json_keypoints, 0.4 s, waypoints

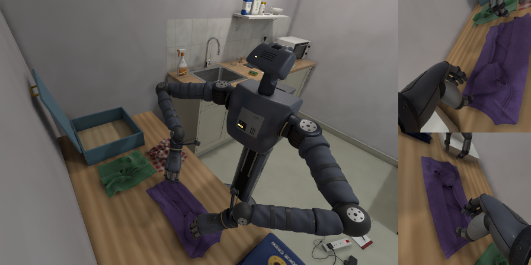R 439 -144 909, 0 0 -100, 75 67 0, 36, tips 15 21 124, 21 72 125, 4 73 125, -12 73 122, -28 75 109. L 522 131 904, 6 -6 -100, -66 75 -9, 36, tips 15 -21 124, 21 -72 125, 4 -72 125, -13 -73 122, -28 -75 109. Base. Camera 831 328 1690, -58 -52 -62, -71 69 9
{"right": {"points": [438.4, -143.9, 1029.2, 417.9, -163.0, 909.2, 459.8, -125.5, 909.2], "thumb": [14.6, 21.1, 124.3], "index": [20.8, 72.0, 124.9], "middle": [3.9, 72.6, 125.2], "ring": [-12.4, 73.0, 121.9], "little": [-27.7, 75.1, 109.1]}, "left": {"points": [515.3, 139.0, 1023.4, 503.6, 152.3, 901.5, 540.5, 110.3, 906.3], "thumb": [15.2, -21.1, 124.0], "index": [20.8, -72.1, 125.2], "middle": [4.2, -72.3, 125.1], "ring": [-12.7, -73.1, 121.6], "little": [-27.8, -75.0, 109.2]}, "base": [0.0, 0.0, 0.000]}

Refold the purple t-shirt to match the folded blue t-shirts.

{"right": {"points": [427.5, -49.0, 1029.1, 413.1, -77.4, 910.0, 439.7, -27.6, 908.3], "thumb": [14.7, 20.9, 124.3], "index": [20.7, 72.1, 124.9], "middle": [3.9, 72.7, 125.2], "ring": [-12.3, 73.1, 121.8], "little": [-27.7, 75.3, 109.1]}, "left": {"points": [566.4, 158.2, 1017.0, 563.3, 172.0, 894.6, 575.9, 117.8, 900.9], "thumb": [15.3, -21.1, 124.1], "index": [20.8, -72.2, 125.2], "middle": [4.2, -72.0, 125.0], "ring": [-12.7, -73.2, 121.6], "little": [-27.8, -75.2, 109.2]}, "base": [-0.1, 0.0, 0.000]}
